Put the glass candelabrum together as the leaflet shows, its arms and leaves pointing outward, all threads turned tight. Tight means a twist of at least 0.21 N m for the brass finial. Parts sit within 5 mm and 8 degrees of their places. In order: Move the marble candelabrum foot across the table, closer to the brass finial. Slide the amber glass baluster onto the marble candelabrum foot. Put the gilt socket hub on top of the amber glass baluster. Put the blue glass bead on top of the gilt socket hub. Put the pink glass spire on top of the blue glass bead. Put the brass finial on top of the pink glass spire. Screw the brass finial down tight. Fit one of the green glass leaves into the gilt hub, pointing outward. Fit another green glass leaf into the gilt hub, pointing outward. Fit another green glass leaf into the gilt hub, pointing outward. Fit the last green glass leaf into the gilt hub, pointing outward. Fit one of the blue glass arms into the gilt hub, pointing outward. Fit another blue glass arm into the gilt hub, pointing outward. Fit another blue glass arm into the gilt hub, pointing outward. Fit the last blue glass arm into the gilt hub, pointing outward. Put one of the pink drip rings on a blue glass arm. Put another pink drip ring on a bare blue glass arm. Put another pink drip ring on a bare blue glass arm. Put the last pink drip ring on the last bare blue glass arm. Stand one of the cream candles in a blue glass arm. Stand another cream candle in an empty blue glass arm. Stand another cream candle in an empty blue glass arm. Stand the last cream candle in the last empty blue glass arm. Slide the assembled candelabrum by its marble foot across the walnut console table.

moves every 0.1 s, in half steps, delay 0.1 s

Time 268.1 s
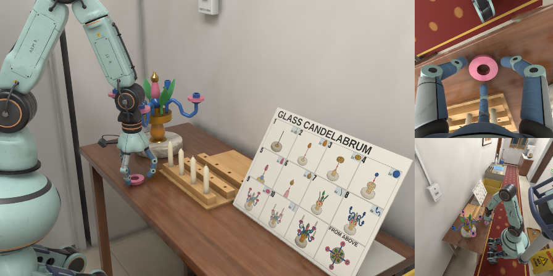C522 R442665574500600500533500594068t500459647i537521646m463521647e405523578

R498506500t500505500i496498500m504498500
Rt500506500i496498500m504497500
Rt500506500i496498500m504497500
R500502500t500506500i496498500m505497500
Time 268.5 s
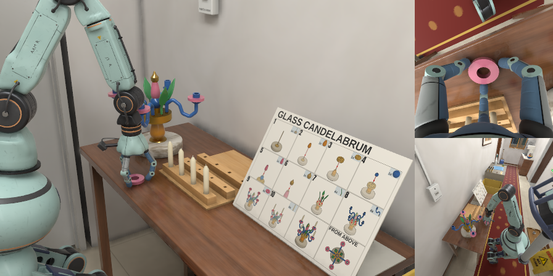C522 R442665574500600500533500594059t500464647i533519646m466519647e405524578

Rt500506500i496498500m505498500
Rt500501500i499500500m501500500
Rt500507497i492495497m509495497
Rt500514495i483490494m518490494
Rt500519493i477486491m524486491
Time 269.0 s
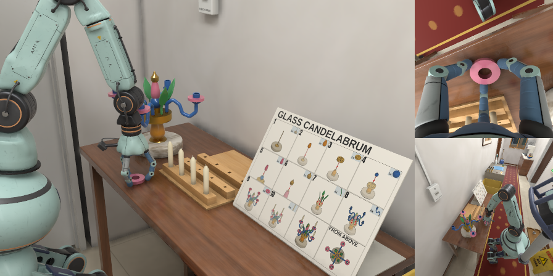C522 R442665574501600500533500594054t500467647i531518646m468519647e405524578

R500502500i478487491m523487491
hold
hold
R492482505
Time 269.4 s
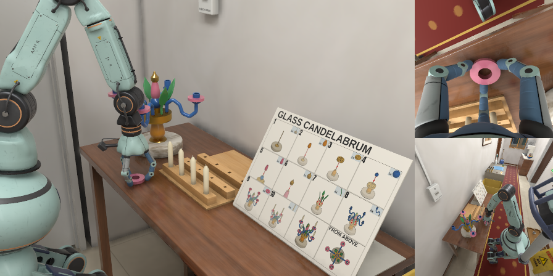C522 R442666574501600500533500594051t500469646i530518646m469518646e406524578

R481462512
R466454523
R455450532
R459432534498504502500
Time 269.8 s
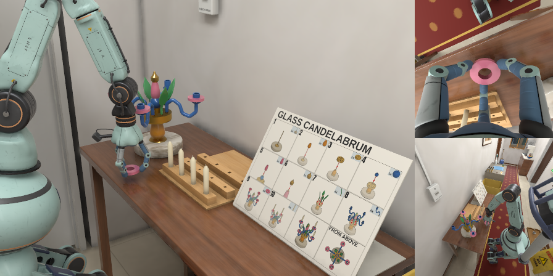C522 R435656579501600500533500594051t500469646i530517646m469518646e392518578

R469412531498506502500
R476402526500506502500
R482396526500508500500
R484394526500508500500
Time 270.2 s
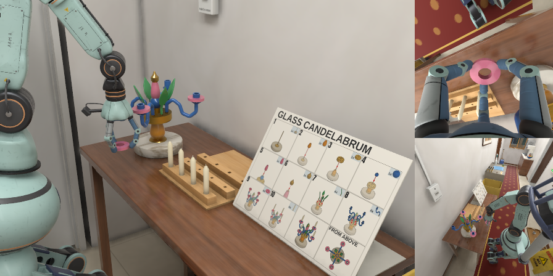C522 R429636585501600499538500593051t500469646i530517646m469518646e368511573

R484394524500508502500
R486394523500506502500
R486394525500506502500
R487396529500508502500
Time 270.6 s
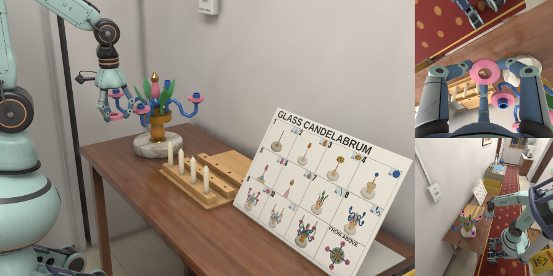C522 R425612590501600499542500591051t500469646i530518646m469518646e351511566

R491400537500508502500
R497406553500508502500
R504418570500510502500
R516440587500510502500
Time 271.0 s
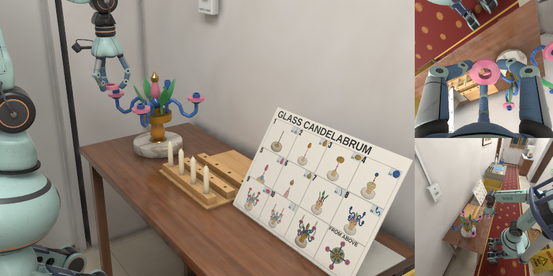C522 R424592601500600499548501588051t500469646i530517646m469518646e349511561

R523462598500508502500
R530480606500508502500
R532492609500508500500
R532500607502508500500
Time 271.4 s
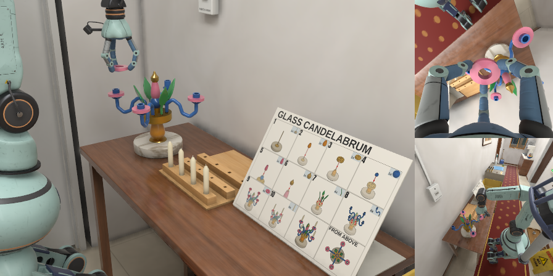C522 R429587623499600497554502584051t500469646i530517646m469518646e365511568

R534502607502506500500
R534502607502506500500
R534502609502508500500
R536502609502508500500
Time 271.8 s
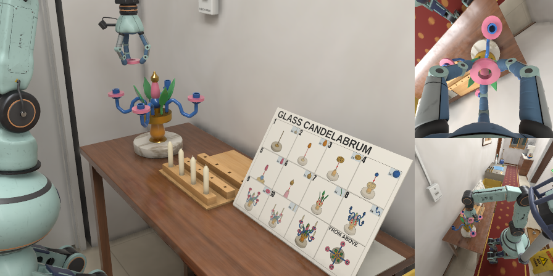C522 R435587643499600497558503582051t500469646i530517646m469518646e376513578

R538506605502508500500
R549516598502508500500
R562530585502506500500
R572544564502506500500
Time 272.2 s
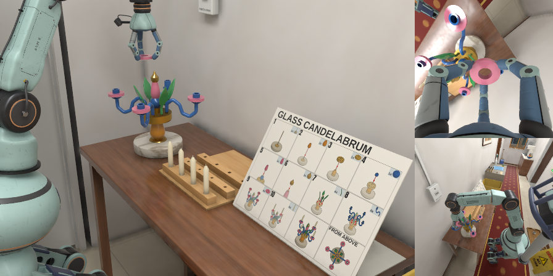C522 R444589665499600497562503578051t500469646i530518646m469518646e389521596

R574550543502508500500
R561542526
R544532516502504500500
R525516508
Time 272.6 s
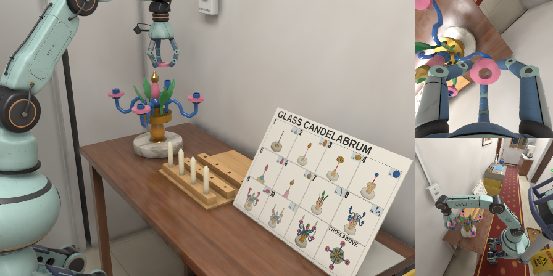C522 R457598673498600498566503575051t500469646i530518646m469518646e401534608

R510506503m523489491
R504502502
hold
hold
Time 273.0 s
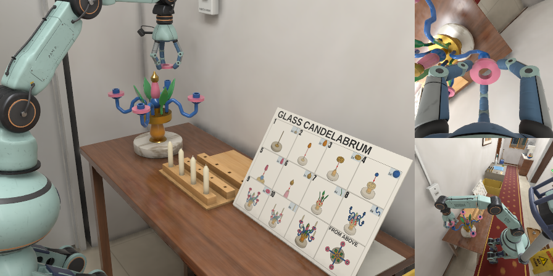C522 R460599674498600498566503575051t500469646i530517646m469518646e403536610

hold
hold
R502522498
R504540496
R504542496
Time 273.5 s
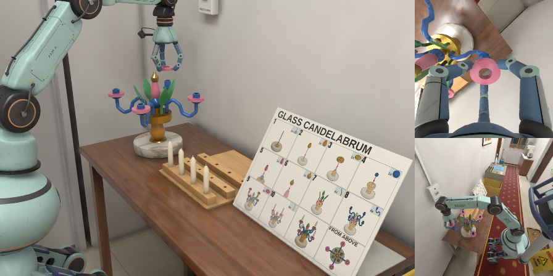C522 R460603674498600498566502575051t500469646i530517646m469518646e403536610

R502530498
R502520498
R500516500
R500512500
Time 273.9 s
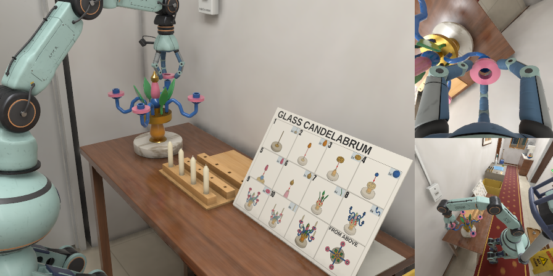C522 R461609673498600498566502575051t500469646i530517646m469518646e404537610

R500508500
R500508500
R500508500
hold
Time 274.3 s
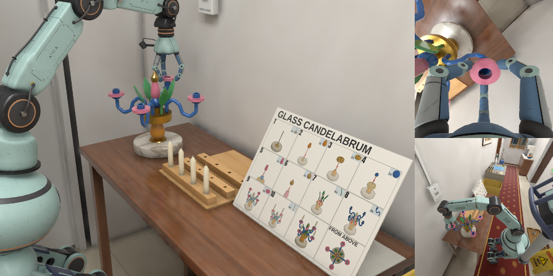C522 R461611673498600498566502575051t500469646i530517646m469518646e404537610

hold
hold
R500506500
R500514498
R498516498
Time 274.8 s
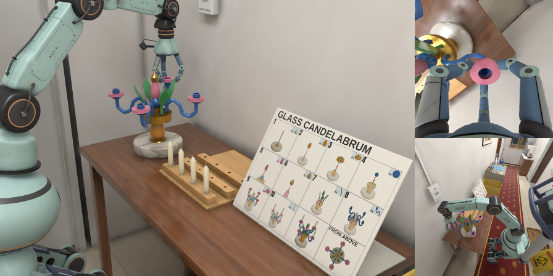C522 R461613673498600498566502575051t500469646i530517646m469518646e404537610

R498516500
R500516500
R500516500t500513496i483491494m517490494
Rt500504499i494497499m506497499
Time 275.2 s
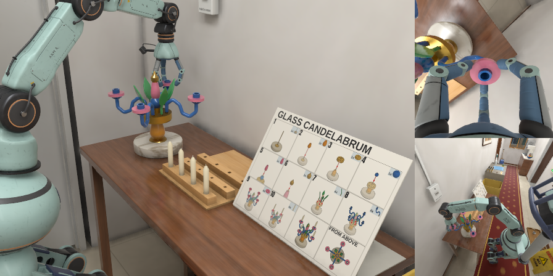C522 R460616673498600498566502575051t500469646i530518646m469518646e404537611

R500502500t500499500i501500500m499501500
Rt500497500i503501500m498502500
Rt500495500i504502500m496502500
Rt500487500i509505500m492505500
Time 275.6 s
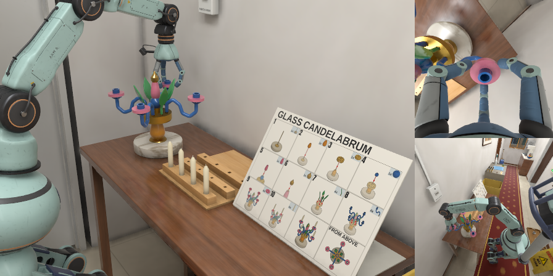C522 R460616673498600498566502575058t500466647i533519646m467520646e405537611

Rt500490500i507504500m494503500
Ri503502500m497501500
hold
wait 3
R500476500
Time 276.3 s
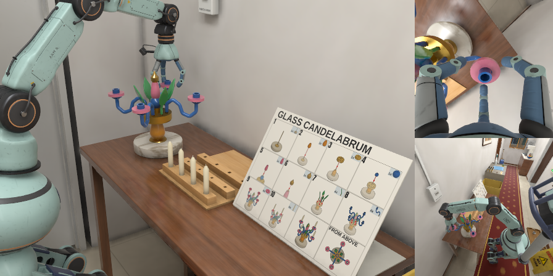C522 R460616673498600498566502575072t500456647i538522646m462522647e404537611

R500450498
R503432488
R509432471
R519452442
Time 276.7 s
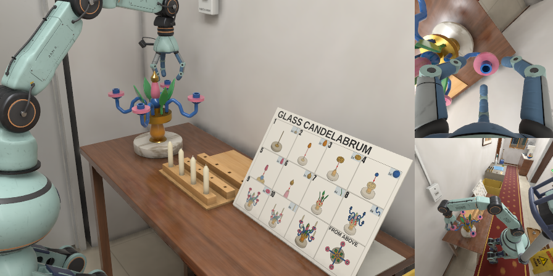C522 R461607672499600498566502575072t500456647i538522646m462522647e404536609

R528472415t500506500i495497500m505497500
R531484401t500512500i490494500m510494500
R531488401t500512500i490494500m510494500
R533490399t500512500i490494500m511494500
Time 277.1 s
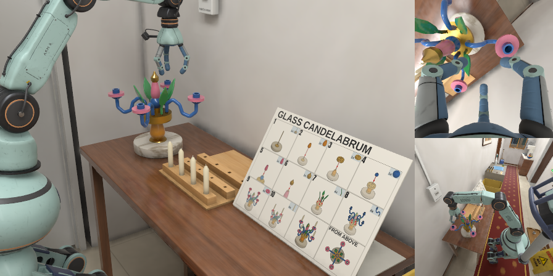C522 R467599653499600499566502575058t500464647i532519647m467519647e401528597

R533490401t500508500i493496500
R531490401t500505498i494496498m506497498
R529494401500504500500t500504500i497498500m504498500
R525502399500512500500t500502499i497498499m503498499
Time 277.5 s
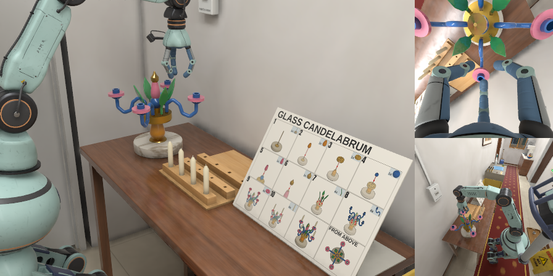C522 R474597634499600499566502575039t500473646i524514646m476514646e400524591

R521512400498522498500t500508498i490495497m510494497
R511528405498538498500t500501500i498499500m502499500
R500544410498552498500t500507498i491495497m509495497
R490558419498564498500t500500501i500500501m500500501
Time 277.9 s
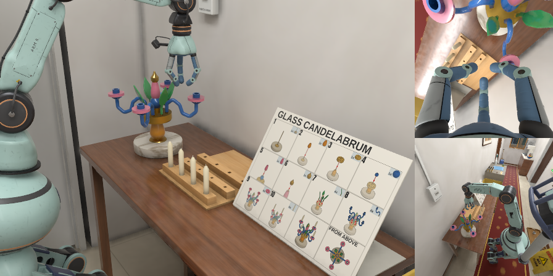C522 R478602610499600499581501558026t500478645i518511645m482510645e398521582

R482568433498572498500t500497502i503502502m497502502
R477572444498576498500t500495502
R473572450500578498500t500497501
R473572452500576498500
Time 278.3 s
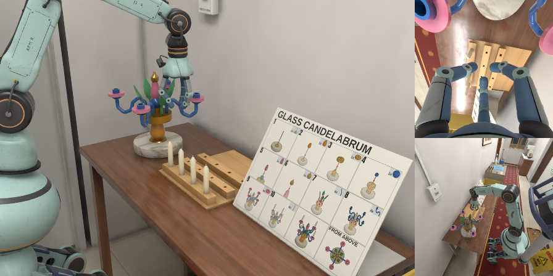C522 R475615597499600499599501515029t500477646i519511646m481511646e397520580

R476566456500570498500i501500500
R481554466500558500500
R486536477500540500500
R491520487498522500500
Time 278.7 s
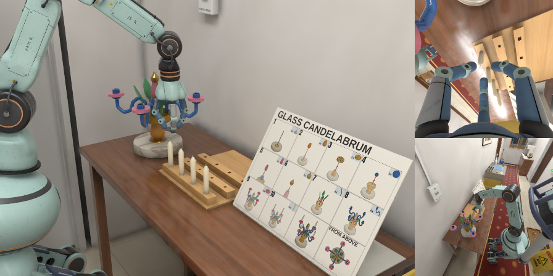C522 R470630587500600500592500460032t500476647i521512646m480512647e398520578

R495508494498508498500
R500502500500502500500
R500500500
R500500500500500500500
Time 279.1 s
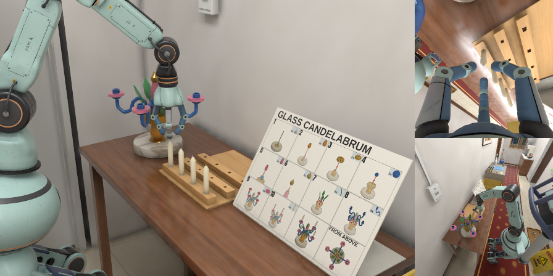C522 R469632586500600500589500454032t500476647i521512646m480512647e398520578

hold
hold
hold
R500520500500500498500
